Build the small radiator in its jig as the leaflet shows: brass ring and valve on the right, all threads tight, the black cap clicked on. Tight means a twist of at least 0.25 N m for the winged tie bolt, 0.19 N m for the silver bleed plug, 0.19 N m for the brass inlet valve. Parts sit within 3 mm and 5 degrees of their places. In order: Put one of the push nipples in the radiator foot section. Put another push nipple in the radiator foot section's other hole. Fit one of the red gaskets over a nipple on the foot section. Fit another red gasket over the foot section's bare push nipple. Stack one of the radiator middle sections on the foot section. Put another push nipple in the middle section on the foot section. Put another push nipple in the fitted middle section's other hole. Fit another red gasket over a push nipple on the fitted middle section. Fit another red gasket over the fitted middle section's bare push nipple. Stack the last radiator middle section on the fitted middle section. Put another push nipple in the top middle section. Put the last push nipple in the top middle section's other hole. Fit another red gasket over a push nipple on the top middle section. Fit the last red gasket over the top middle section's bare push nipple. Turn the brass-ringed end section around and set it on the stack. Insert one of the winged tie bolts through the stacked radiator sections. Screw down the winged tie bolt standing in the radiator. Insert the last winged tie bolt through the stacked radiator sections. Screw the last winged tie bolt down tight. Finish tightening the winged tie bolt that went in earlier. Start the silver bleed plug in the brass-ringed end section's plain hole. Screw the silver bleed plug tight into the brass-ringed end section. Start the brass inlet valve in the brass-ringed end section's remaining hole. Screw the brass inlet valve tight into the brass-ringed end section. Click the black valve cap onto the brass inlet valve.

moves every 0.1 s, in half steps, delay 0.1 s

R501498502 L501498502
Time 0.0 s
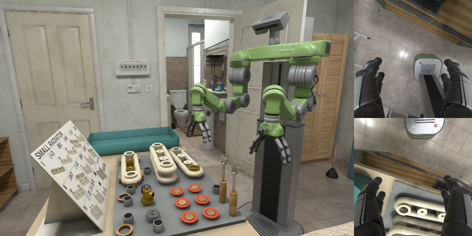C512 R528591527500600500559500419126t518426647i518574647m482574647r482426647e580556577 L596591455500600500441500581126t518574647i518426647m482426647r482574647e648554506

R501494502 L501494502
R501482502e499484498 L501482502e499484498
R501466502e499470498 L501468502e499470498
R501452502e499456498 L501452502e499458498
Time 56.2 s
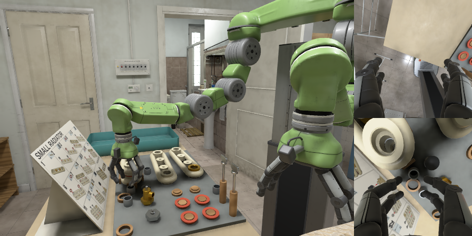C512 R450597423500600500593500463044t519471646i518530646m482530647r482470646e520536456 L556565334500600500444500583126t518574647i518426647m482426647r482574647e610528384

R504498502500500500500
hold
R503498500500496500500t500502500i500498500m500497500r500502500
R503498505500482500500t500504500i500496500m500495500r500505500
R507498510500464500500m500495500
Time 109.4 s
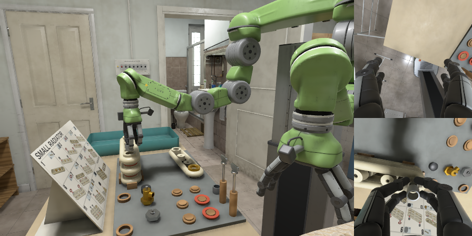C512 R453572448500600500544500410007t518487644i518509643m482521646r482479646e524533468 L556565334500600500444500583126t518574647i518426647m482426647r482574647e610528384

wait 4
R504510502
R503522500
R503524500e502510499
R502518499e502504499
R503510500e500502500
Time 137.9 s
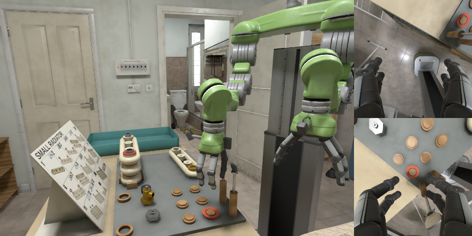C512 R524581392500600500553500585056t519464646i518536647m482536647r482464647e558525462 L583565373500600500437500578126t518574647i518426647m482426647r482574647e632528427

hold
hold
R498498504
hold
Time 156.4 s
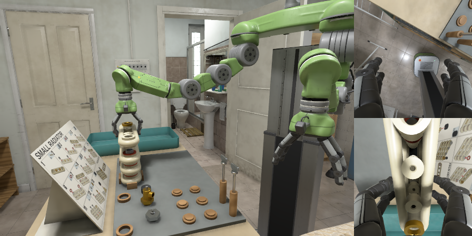C512 R442567475501600500403501475079t518453647i518548647m482548647r482453647e514521498 L583565373500600500437500578126t518574647i518426647m482426647r482574647e632529427

R509524499
R507516500
R506506501
hold
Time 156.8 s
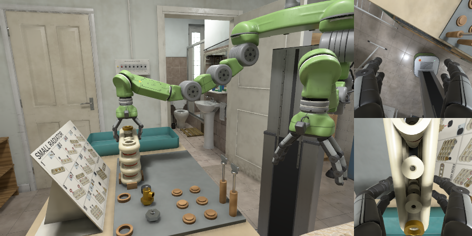C512 R442573475501600500403501475079t518453647i518548647m482548647r482453647e515523498 L583565373500600500437500578126t518574647i518426647m482426647r482574647e632529427

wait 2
R506496501t500512499i500482499m500482499r500517499
R506498501t500501500i500500501m500500501r500500501
Rt500499500i500501500m500501500r500499500
Rt500499500i500501500m500501500r500499500
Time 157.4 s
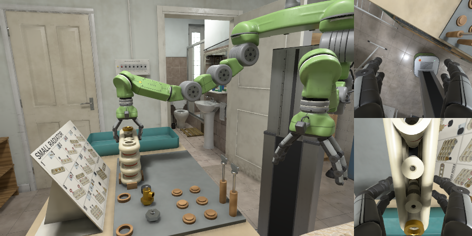C512 R442573475500600500403500475082t518452647i518550647m482549647r482451647e515524498 L583565373500600500437500578126t518574647i518426647m482426647r482574647e632529427

Rt500498500i500501500m500501500r500499500
R503498500t500497500i500502500m500502500r500498500
Rt500493500i500507500m500507500r500494500
Ri500506500m500506500
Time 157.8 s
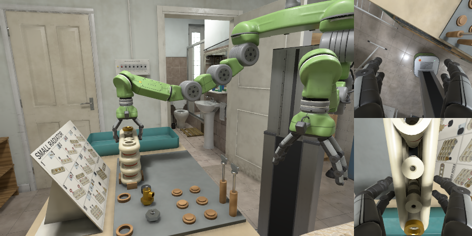C512 R442573475500600500403500475087t518449647i518552647m482552647r482450647e515524498 L583565373500600500437500578126t518574647i518426647m482426647r482574647e632529427

Ri500503499m500503499
Rr500498499
hold
hold
R503500500
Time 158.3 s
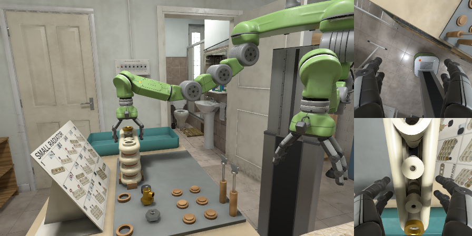C512 R442573475500600500403500475096t518444647i518556647m482556646r482445647e515523498 L583565373500600500437500578126t518574647i518426647m482426647r482574647e632529427

hold
hold
hold
R503474500
R504452499t500504500i500497500m500497500r500503500
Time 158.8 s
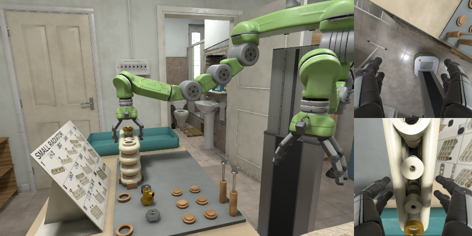C512 R442574475500600500403500475096t518444647i518556646m482556646r482444647e515523498 L583565373500600500437500578126t518574647i518426647m482426647r482574647e632529427

R514440492t500509500i500491500m500491500r500509500
R530446483t500512500i500488500m500487500r500512500
R548458471i500488500m500487500r500512500
R563470460500500500500t500505500i500488500m500488500r500512500
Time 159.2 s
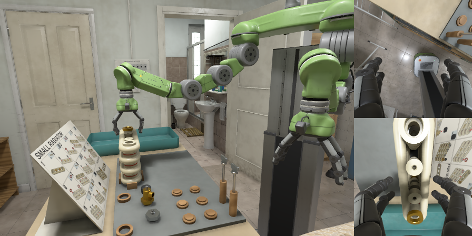C512 R444564473500600500403500475080t518452647i518548646m482548646r482452646e515522497 L583565373500600500437500578126t518574647i518426647m482426647r482574647e632529427

R572478453t500503500i500488500m500488500r500512500
R580480447t500505500i500488500m500488500r500512500
R588484444t500507500i500488500m500488500r500512500
R595488440t500511500i500488500m500488500r500512500
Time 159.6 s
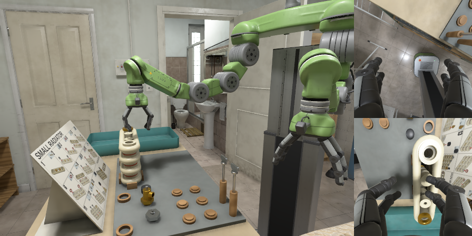C512 R458559464499600500403499475060t518459647i518534647m482533646r482466647e524525493 L583565373500600500437500578126t518574647i518426647m482426647r482574647e632529427

R598490437t500512500i500488500m500488500r500512500
R598494437t500512500i500495500m500495500r500505500
R597496436t500513500i500495500m500495500r500505500
R597500436t500504499i500494499m500494499r500506499
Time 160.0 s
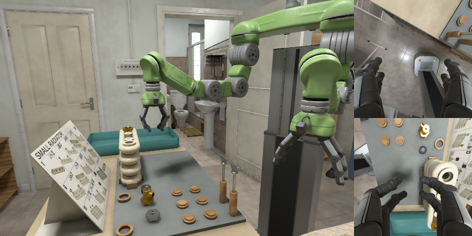C512 R477556451499600500403499475033t518473647i518521647m482521647r482479647e538522490 L583565373500600500437500578126t518574647i518426647m482426647r482574647e632528427

R597502436t500510496i500481494m500481494r500519494
R597504436t500502499i500498499m500498499r500502499
R597504436t500509498i500492497m500492497r500508497
R598506437t500499502i500508503m500509503r500491503
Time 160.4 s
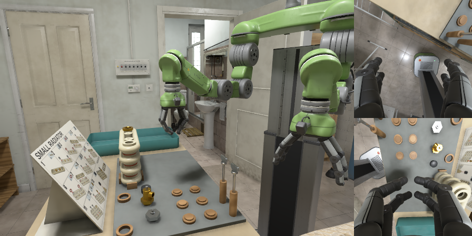C512 R496557438499600500403499475011t518483644i518510643m482509643r482491644e550522487 L583565373500600500437500578126t518574647i518426647m482426647r482574647e632529427

R596510439
R593514438
R592516439
R592520439
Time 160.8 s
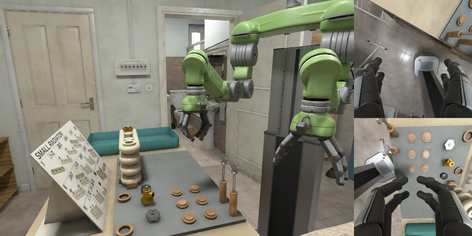C512 R518559423499600500403499475019t518482646i518517646m482517646r482483646e560525482 L583565373500600500437500578126t518574647i518426647m482426647r482574647e632529427

R587524443i500501500
R571526454
R553524467
R528514485
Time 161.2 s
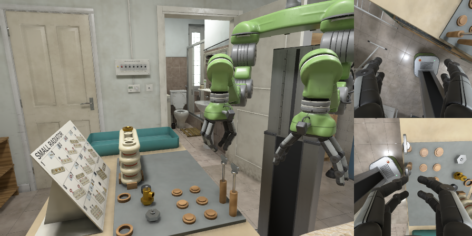C512 R533564413499600501403500475020t518482646i518518646m482517646r482482646e565529477 L583565373500600500437500578126t518574647i518426647m482426647r482574647e632529427

hold
hold
hold
hold
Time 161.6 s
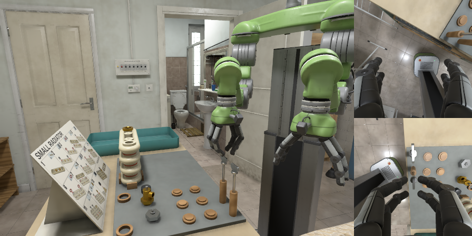C512 R537566410500600500403500475020t518482646i518518646m482518646r482482646e566531476 L583565373500600500437500578126t518574647i518426647m482426647r482574647e632529427

hold
R498498504
hold
hold
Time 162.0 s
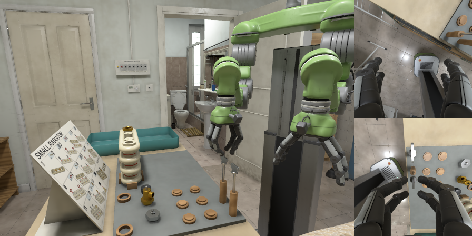C512 R537566410500600500403500475020t518482646i518518646m482518646r482482646e566531476 L583565373500600500437500578126t518574647i518426647m482426647r482574647e632529427

hold
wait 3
R501516502
R500530500
R500532500
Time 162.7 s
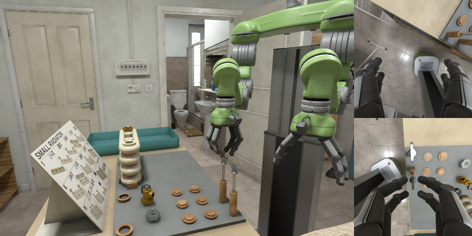C512 R537569410500600500403500475020t518482646i518518646m482518646r482482646e566534476 L583565373500600500437500578126t518574647i518426647m482426647r482574647e632529427

R500524503t500503500i500498500m500498500r500502500
R500514503t500505500i500496500m500496500r500505500
R502506503i500496500m500496500
R501500502t500505500i500495500m500495500r500505500
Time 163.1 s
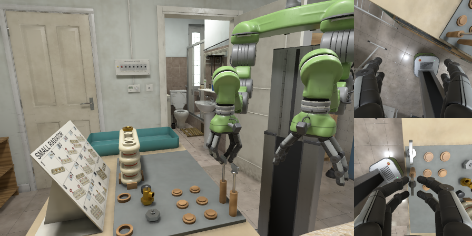C512 R536573410500600500403500475014t518486646i518516646m482515646r482485647e566536476 L583565373500600500437500578126t518574647i518426647m482426647r482574647e632529427

Rt500505500i500495500m500495500r500505500
Rt500505500i500495500m500495500r500505500
Rt500505500i500495500m500495500r500505500
R501494504t501500500i500499500m500495500r500505500
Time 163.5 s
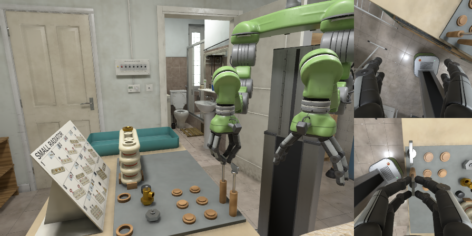C512 R536573410500600500403500475004t518491647i518511647m482510647r482490647e566537476 L583565373500600500437500578126t518574647i518426647m482426647r482574647e632529427

R501470504t500505498i500492497m500493497r500507497
R500440503t500514492i500480489m500481489r500520489
R501416502t500522488i500470482m500470481r500530481
R502408503t500522487i500469480m500469480r500531480
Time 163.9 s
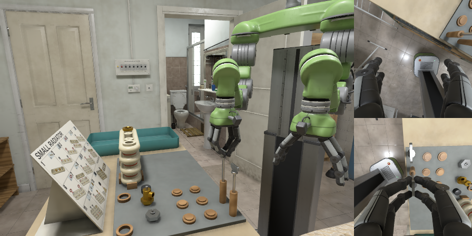C512 R536565410500600500403500475000t518492646i518509646m482508646r482492646e566532476 L583565373500600500437500578126t518574647i518426647m482426647r482574647e632529427

R500410500500496500500i500469481
R492416499500488500500
R463430500502458499500
R432442504502424499500
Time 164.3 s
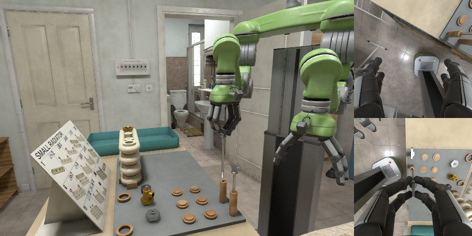C512 R535547410500600500405500469000t518493646i518509646m482508646r482492646e565515475 L583565373500600500437500577126t518574647i518426647m482426647r482574647e632529427

R415454519500404500500
R414462534498398501500
R419468545498398501500e463468514
R426472548500396500500e461482511
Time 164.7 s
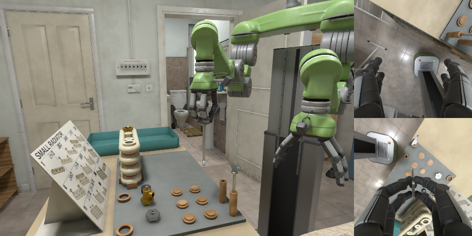C512 R518539413500600500446500416000t518493646i518509646m482508646r482492646e558502475 L583565373500600500437500578126t518574647i518426647m482426647r482574647e632529427

R429476548500396500500e461486508
R431478547500396500500e465482513 Le498502497
R433478548500396500500e465484513
R434482549500396500500e466484514 Le498504497
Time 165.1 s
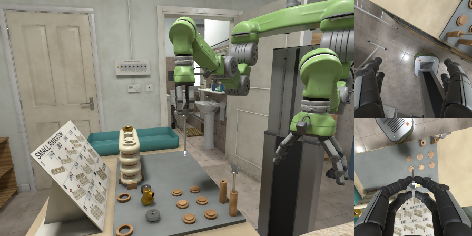C512 R503534423500600500517500401000t518493646i518509646m482508646r482492646e551498478 L583565373500600500437500578126t518574647i518426647m482426647r482574647e632529427

R437482550500396500500e466490514
R438482551500396503500e466488514
R438482551500396503500e466486514 Le498502497
R440484553500396500500e464486516 Le498504497
